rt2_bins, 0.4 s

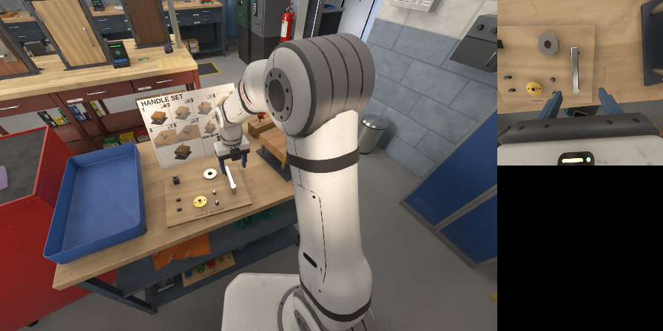R 501 221 135, 0 0 -100, 41 -91 0, 70. Base. Camera 3 152 677, 68 2 -73, 3 -100 0

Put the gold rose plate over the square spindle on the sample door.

0 89 187 103 128 128 115 93 128 128 128
